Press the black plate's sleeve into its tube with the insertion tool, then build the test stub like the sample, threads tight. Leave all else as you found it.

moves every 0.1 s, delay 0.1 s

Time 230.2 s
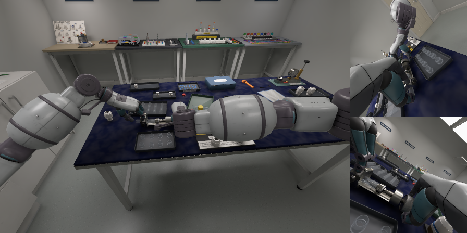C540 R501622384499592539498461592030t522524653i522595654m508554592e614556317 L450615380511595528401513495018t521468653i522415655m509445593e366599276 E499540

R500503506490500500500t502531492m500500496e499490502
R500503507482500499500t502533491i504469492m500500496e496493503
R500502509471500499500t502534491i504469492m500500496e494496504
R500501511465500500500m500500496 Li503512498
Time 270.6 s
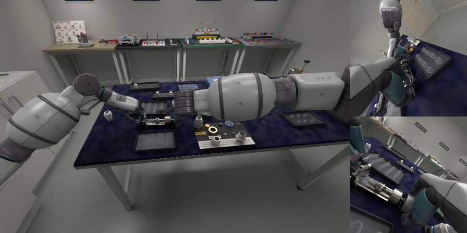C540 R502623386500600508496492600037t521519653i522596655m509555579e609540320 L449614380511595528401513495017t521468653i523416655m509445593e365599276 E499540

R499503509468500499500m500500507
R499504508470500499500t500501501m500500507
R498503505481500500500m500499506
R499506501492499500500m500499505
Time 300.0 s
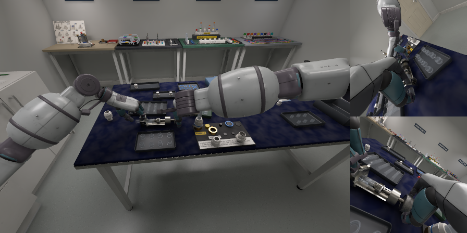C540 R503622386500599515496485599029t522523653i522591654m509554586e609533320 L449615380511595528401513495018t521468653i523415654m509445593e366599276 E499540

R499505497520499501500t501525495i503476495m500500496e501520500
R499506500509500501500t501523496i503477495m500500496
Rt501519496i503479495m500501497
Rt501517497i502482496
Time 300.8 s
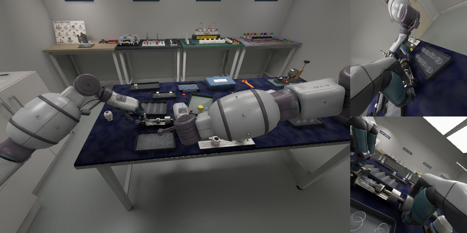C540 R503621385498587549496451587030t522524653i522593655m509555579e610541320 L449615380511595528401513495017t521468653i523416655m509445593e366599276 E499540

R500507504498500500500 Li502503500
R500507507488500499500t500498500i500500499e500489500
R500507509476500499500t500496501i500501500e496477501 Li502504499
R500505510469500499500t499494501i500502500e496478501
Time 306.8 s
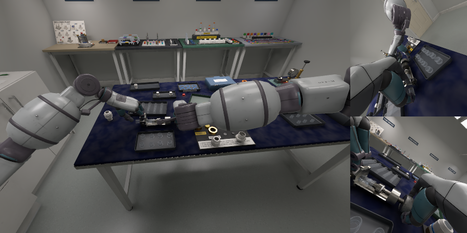C540 R503622385499593537496463593029t522523653i522591654m509554583e612540319 L449615380511595528401513495017t521468653i523415655m509445593e366599276 E499540

Rt501524495m500501497
Rt501522496i503479496
Rt501521496m500501499
Rt501517497i502483497
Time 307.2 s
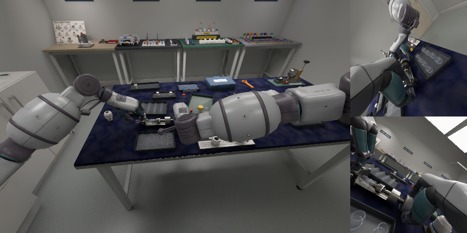C540 R503621385498588547496453588029t522523653i522591655m509555579e612544319 L449615380511595528401513495017t521468653i523416655m509445593e366599276 E499540

R499507503503500500500t500506499i501493499
R499507503505500500500t500499500i500499500
R500507503503500500500i500500499
R500508504498500500500t500499501i500500499
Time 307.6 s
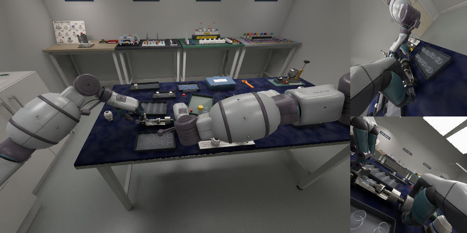C540 R503621385498587549496451587031t521523653i521593655m509556579e612545319 L449615380511595528401513495017t521468653i523416655m509445593e366599276 E499540

R500508507487500500500t500498501i500500499
R500507510475500499500t500496500i500502500e496478502
R500505510470500499500t500494500e491471504 Li502504499
R499503509469500499500t499494500i500501501e488473505
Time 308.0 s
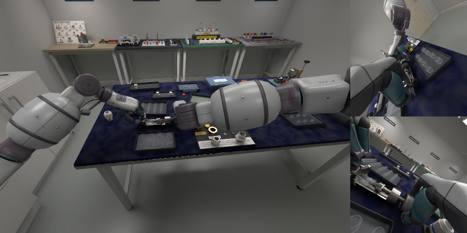C540 R503622386499595531496469595032t522523653i521595654m509556579e612540319 L449615380511595528401513495017t521468653i523416655m509445593e365599276 E499540

R498500508469500500500t500498500m500499504
R498500509468500500500t500501500m500498509
R499502509468500499500m500498509 Li502505500
R499504508470500499500m500500508
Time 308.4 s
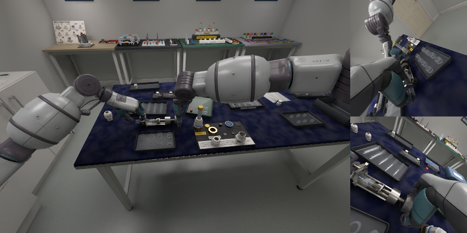C540 R503623387501599485496515599037t522518653i521596655m509554583e605532322 L449615380511595528401513495017t521468653i523415654m509445593e366599276 E499540

R498504505479500500500m500501505 Li502505501
Re491502504
hold
Ri500502500
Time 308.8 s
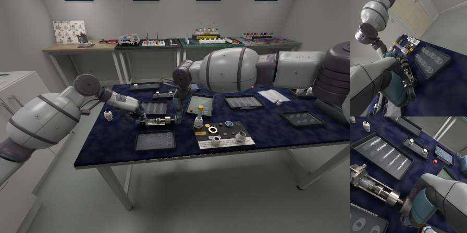C540 R503621387502590457496543590035t522519653i521595655m509554592e598534325 L449615380511595528401513495017t521468653i523416655m509445593e365599276 E499540

Ri500499500m500500501
R500507500498500499500t500504500i501495500
R500507500497500499500t500505500
R500506500499500500500i500500501
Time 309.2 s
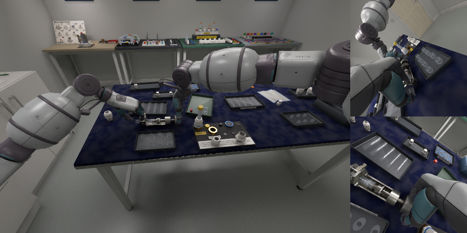C540 R503622387502590456496544590032t522520653i522592655m509554592e597533325 L449615380511595528401513495017t521468653i523416655m509445593e365599276 E499540

R499505499502500500500t500508499i501493499m500500499
R500505498512500500500t501519497i503482496m500500496
R501504496523500500500t502528494i504471492
R501503494529500500500t502529494i504473493m500500496
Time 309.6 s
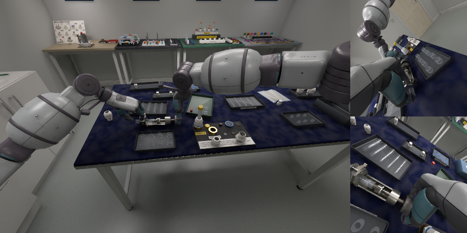C540 R503622387501595468496532595030t522522653i522590654m509554590e600532324 L449615380511595528401513495017t521468653i523416655m509445593e366599276 E499540

R500504494531500501500t502530493i504472493m500500496e520497490 Li502504499
R500505494532500501500i504473493m500500496
R500506494532500501500t502529494i504474494m500500496
R500507495531500501500t502527494i504475494m500500496 Li502505500
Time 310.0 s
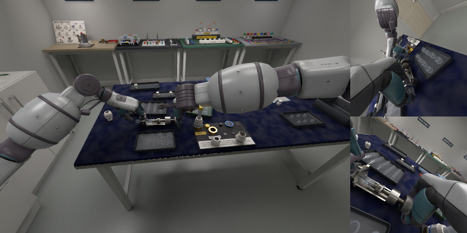C540 R503621386500600508496492600030t522522653i522590654m509555585e609531320 L449615380511595528401513495017t521468653i523415654m509445593e366599276 E499540

R500508495530499501500t501526495i503476495m500500496e506530498
R499507497522499501500t501524495i503478495m500500496e501521500
R499506500510500501500t501522496i503479495m500501497
Rt501520497i503480496 Li502505500
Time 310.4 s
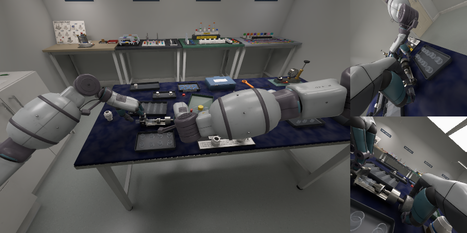C540 R503621385498588547496453588029t522523653i522591655m509555580e611541320 L449615380511595528401513495017t521468653i523416654m509445593e365599276 E499540

R499507503t501518497i503481496
Rt501516498i502483497
R499507502503500500500t500507499i501492499
R499507502505499500500t499500500i499500500
Rt500499500
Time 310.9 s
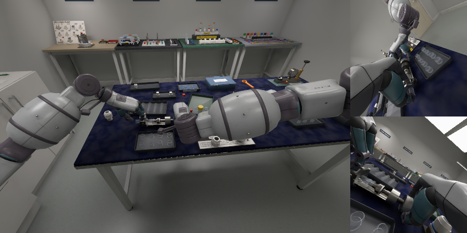C540 R503621385498588548496452588030t522523653i522591655m509556579e611542320 L449615380511595528401513495017t521468653i523416654m509445593e366599276 E499540

R500508504500500501500i500500499
R500508506489500500500t500498500i500500499
R500508509477500499500t500497500i500501500e497478501 Li502506500
R499506509471500499500t499494500i500502500e492471503
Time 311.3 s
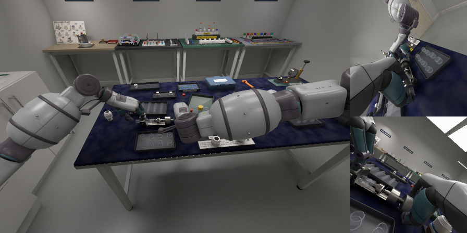C540 R503621385498590543496457590032t523523652i521594654m509556579e612541319 L449615380511595528401513495017t521468653i523415655m509445593e365599276 E499540

R499503508469500499500e495485502
R499500508468500499500t499495500e494497503
R499501509468500500500t500500501m500499506
R498502509468500500500t500502500m500500507
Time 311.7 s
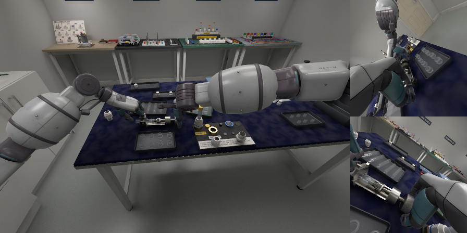C540 R503623386501600499496501600038t522517652i521596654m509556579e609534320 L449615380511595528401513495017t521468653i523416655m509445593e366599276 E499540

R498503508469500499500t500503500m500500507 Li502505500
R498503506477500499500m500500507
R499505502489500500500m500499506
Ri500501501
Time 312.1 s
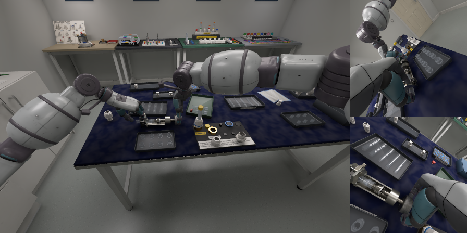C540 R503622387502591458496542591036t522519653i521595654m509555588e599536325 L450615380511595528401513495017t521468653i523416655m509445593e366599276 E499540

R500507500i500502501
hold
R500501500e500496500 L498517502i502505500
R500490500i500503500e501490499 L498511502
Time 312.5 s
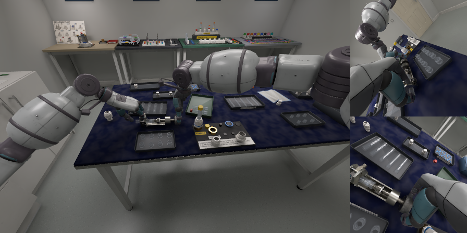C540 R503621387501590457496543590034t522519653i521594655m509554591e598536325 L449615380511595528401513495017t521468653i523416655m509445593e365599276 E499540

R493478502502498503500e503488498 L499502502
R481468504506495507500 L499491502
R470471504510492511500i500499500m500500501 L499484502497499503500
R462479504514490515500 L499483504495498502500
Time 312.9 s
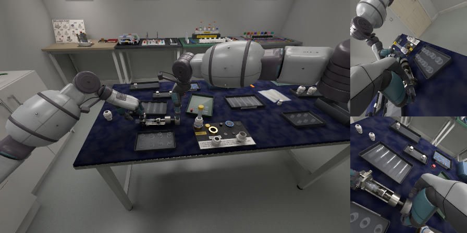C540 R499612387499592460491540591036t522519653i521597655m509554591e600531323 L449613379509596526401510495016t521468653i524417656m509445593e366597276 E499540

R466488504513491515500e507509498 L500489504494498501500i499498500
R475494503509493511500e505505498 L501495503495499500500i498496500
R485497502505496507500 L500498502497499500500i498496500
R492498501503498504500
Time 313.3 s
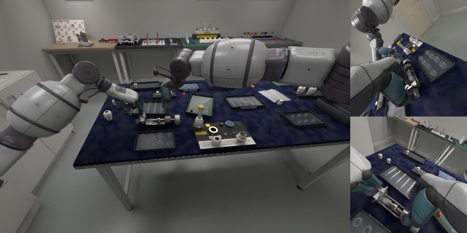C540 R485605389485596475473520594035t522519653i521597655m509554592e602533323 L449607380507598519401509492016t521468653i524418655m509445593e368594281 E499540

R497501500 L500500500
Li500499500
hold
hold
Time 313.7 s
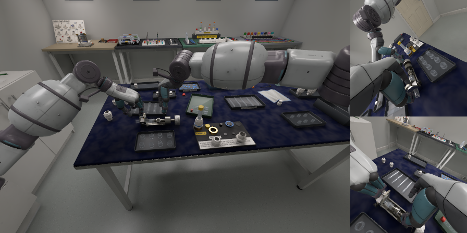C540 R482605390482596477470517594035t522519653i521596655m509554592e602534323 L449607380507598519401509491017t521468653i523416655m509445593e368594282 E499540

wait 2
R500500499
R500499498
R500498498
hold
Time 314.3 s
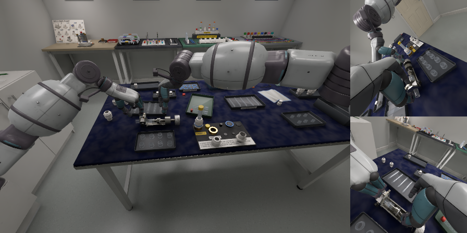C540 R482605389482596477470517594035t522519653i521596655m509554592e602534322 L449607380507598519401509491017t521468653i523416655m509445593e368594281 E499540

hold
hold
R496500504495495501500t500502501i500497500 L500507502
R490500508489490501500t500505501i501494500 L500513503500501500500
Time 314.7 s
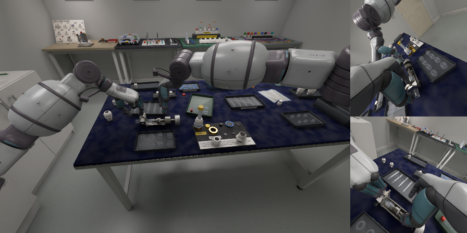C540 R482605389482595476469518594035t522519653i521596655m509554592e603534322 L449607381507598519401509491017t521468653i523416655m509445593e368594282 E499540

R484500512484485501500t500509500 L500516503
R480500514480481502500t500504500i501495500 L500514502
R479501514480481502500t499504500i500495500 L499511500
R479502512483482502500t499503500 L499510500
